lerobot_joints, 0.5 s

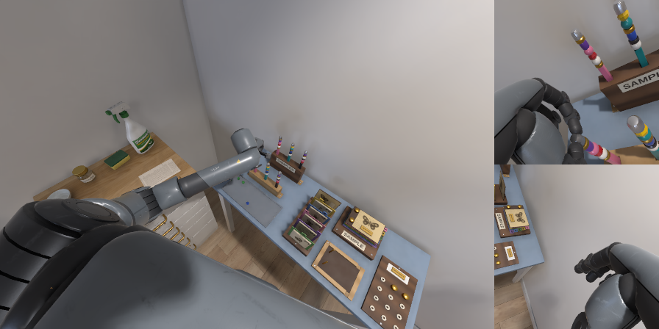R joints 62 138 -79 68 -43 86 112, 253 -681 1362, -25 -12 -96, 93 24 -28, 96, tips 17 -13 122, 29 106 123, 6 107 125, -18 107 121. L joints 18 34 -37 101 11 -67 47, 594 177 959, 0 2 -100, -100 -1 0, 1, tips 17 -33 107, 25 -56 108, 6 -44 68, -13 -41 60. Torso joints 813. Base. Head 22 53. Camera 118 28 1560, 56 22 -80, 37 -93 0
{"right_j1.pos": 61.7, "right_j2.pos": 138.1, "right_j3.pos": -79.1, "right_j4.pos": 67.9, "right_j5.pos": -42.9, "right_j6.pos": 86.1, "right_j7.pos": 112.1, "right_grip.pos": 100, "right_thumb_x.pos": 16.8, "right_thumb_y.pos": -12.7, "right_thumb_z.pos": 121.9, "right_index_x.pos": 29.1, "right_index_y.pos": 106.0, "right_index_z.pos": 123.5, "right_middle_x.pos": 5.6, "right_middle_y.pos": 107.0, "right_middle_z.pos": 124.6, "right_ring_x.pos": -18.0, "right_ring_y.pos": 106.8, "right_ring_z.pos": 121.1, "left_j1.pos": 18.4, "left_j2.pos": 33.6, "left_j3.pos": -36.8, "left_j4.pos": 100.5, "left_j5.pos": 11.0, "left_j6.pos": -67.5, "left_j7.pos": 46.8, "left_grip.pos": 1, "left_thumb_x.pos": 17.1, "left_thumb_y.pos": -32.6, "left_thumb_z.pos": 106.7, "left_index_x.pos": 24.8, "left_index_y.pos": -56.4, "left_index_z.pos": 108.4, "left_middle_x.pos": 5.6, "left_middle_y.pos": -43.5, "left_middle_z.pos": 68.3, "left_ring_x.pos": -13.3, "left_ring_y.pos": -40.5, "left_ring_z.pos": 60.4, "t1.pos": 812.9, "forward.pos": 0.0, "left.pos": 0.0, "turn_left.pos": 0.0, "pan.pos": 21.9, "tilt.pos": 52.9}

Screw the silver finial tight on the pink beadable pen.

{"right_j1.pos": 61.7, "right_j2.pos": 138.0, "right_j3.pos": -79.0, "right_j4.pos": 67.8, "right_j5.pos": -43.0, "right_j6.pos": 86.2, "right_j7.pos": 112.1, "right_grip.pos": 100, "right_thumb_x.pos": 16.8, "right_thumb_y.pos": -12.7, "right_thumb_z.pos": 121.9, "right_index_x.pos": 29.1, "right_index_y.pos": 105.9, "right_index_z.pos": 123.5, "right_middle_x.pos": 5.6, "right_middle_y.pos": 107.0, "right_middle_z.pos": 124.6, "right_ring_x.pos": -18.0, "right_ring_y.pos": 106.8, "right_ring_z.pos": 121.1, "left_j1.pos": 31.5, "left_j2.pos": 48.1, "left_j3.pos": -41.7, "left_j4.pos": 93.2, "left_j5.pos": 70.5, "left_j6.pos": -53.0, "left_j7.pos": -24.9, "left_grip.pos": 0, "left_thumb_x.pos": 18.4, "left_thumb_y.pos": -39.5, "left_thumb_z.pos": 104.4, "left_index_x.pos": 24.8, "left_index_y.pos": -49.5, "left_index_z.pos": 105.3, "left_middle_x.pos": 5.6, "left_middle_y.pos": -43.6, "left_middle_z.pos": 64.3, "left_ring_x.pos": -13.3, "left_ring_y.pos": -41.5, "left_ring_z.pos": 57.4, "t1.pos": 812.7, "forward.pos": 0.0, "left.pos": 0.0, "turn_left.pos": 0.0, "pan.pos": 21.8, "tilt.pos": 52.9}
